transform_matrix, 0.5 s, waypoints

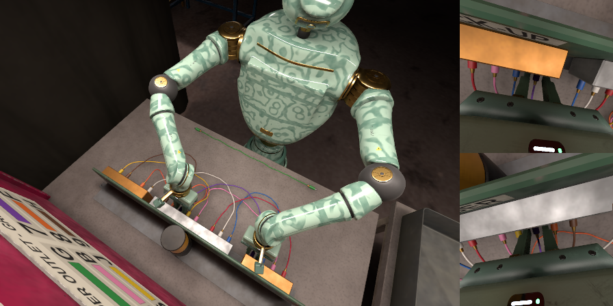R 594 -135 58, 25 1 -97, 0 -100 -1, 24. L 594 172 59, 24 0 -97, 0 -100 0, 24. Base. Camera 716 117 842, -47 -24 -85, -50 86 4
right matrix: 0.969 -0.001 0.246 0.594 -0.003 -1.000 0.007 -0.135 0.246 -0.008 -0.969 0.058; gripper: 0.024
left matrix: 0.971 0.000 0.240 0.594 0.001 -1.000 -0.001 0.172 0.240 0.001 -0.971 0.059; gripper: 0.024
base: 0.000 0.000 0.000

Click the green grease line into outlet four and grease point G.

right matrix: 0.956 -0.151 0.250 0.562 -0.149 -0.988 -0.031 -0.143 0.251 -0.008 -0.968 0.098
left matrix: 0.959 0.152 0.238 0.562 0.147 -0.988 0.036 0.183 0.241 0.000 -0.971 0.099
